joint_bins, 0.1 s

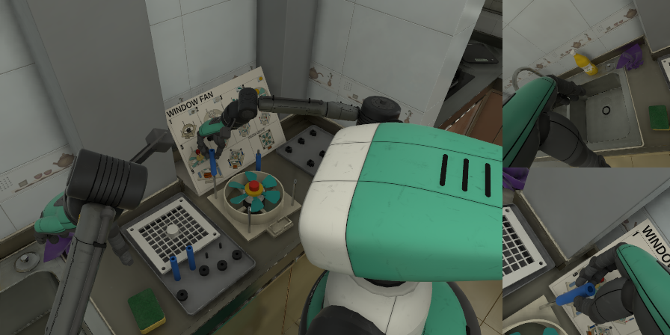R joints 79 71 -69 102 70 -61 25, 565 -323 981, 1 -1 -100, 99 14 1, 10, tips 15 34 125, 24 59 125, 6 60 125, -10 42 57, -21 41 53. L joints 106 49 -50 114 81 -114 57, 424 172 1247, 0 0 -100, -100 0 0, 96, tips 15 12 123, 21 -106 124, 4 -106 125, -13 -107 122, -28 -104 102. Torso joints 254. Base. Camera 59 356 1719, 35 -64 -69, -87 -49 1

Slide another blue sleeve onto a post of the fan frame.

125 128 127 128 125 132 130 0 128 128 128 128 128 128 128 128 128 128 128 128 128 128 128 128 128 128 128 128 128 128 255 128 128 128 128 128 128 128 128 128 128 128 128 128 128 128 128 128 128 128
